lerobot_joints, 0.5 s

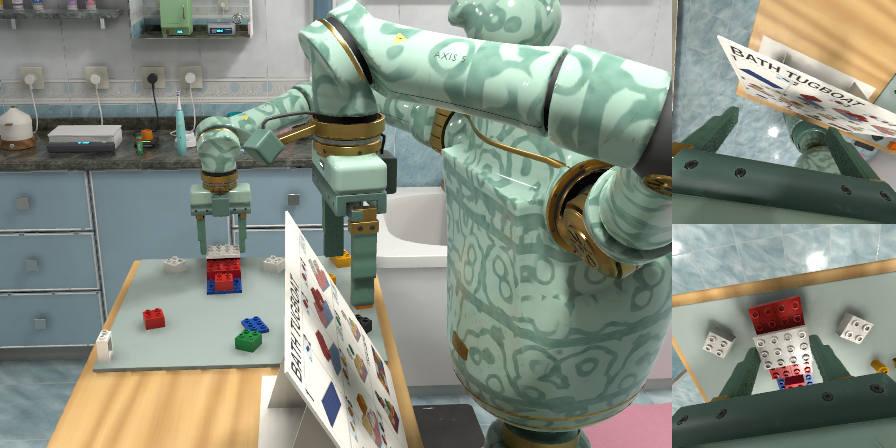R joints 108 67 -111 96 -116 93 -85, 478 -415 59, 0 -1 -100, -100 8 0, 63. L joints 158 54 -127 108 164 -117 84, 405 295 314, -1 1 -100, 0 -100 -1, 110. Torso joints 315. Base. Camera 571 969 619, -21 -91 -35, -98 22 0
{"right_j1.pos": 107.7, "right_j2.pos": 67.5, "right_j3.pos": -111.1, "right_j4.pos": 96.2, "right_j5.pos": -115.6, "right_j6.pos": 92.7, "right_j7.pos": -85.1, "right_grip.pos": 57, "left_j1.pos": 157.8, "left_j2.pos": 53.6, "left_j3.pos": -126.6, "left_j4.pos": 108.4, "left_j5.pos": 164.1, "left_j6.pos": -117.1, "left_j7.pos": 84.4, "left_grip.pos": 100, "t1.pos": 315.0, "forward.pos": 0.0, "left.pos": 0.0, "turn_left.pos": 0.0}

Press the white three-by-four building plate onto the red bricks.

{"right_j1.pos": 106.4, "right_j2.pos": 67.2, "right_j3.pos": -111.1, "right_j4.pos": 96.1, "right_j5.pos": -115.5, "right_j6.pos": 91.2, "right_j7.pos": -84.7, "right_grip.pos": 47, "left_j1.pos": 157.8, "left_j2.pos": 53.6, "left_j3.pos": -126.6, "left_j4.pos": 108.4, "left_j5.pos": 164.1, "left_j6.pos": -117.1, "left_j7.pos": 84.4, "left_grip.pos": 100, "t1.pos": 315.0, "forward.pos": 0.0, "left.pos": 0.1, "turn_left.pos": 0.0}
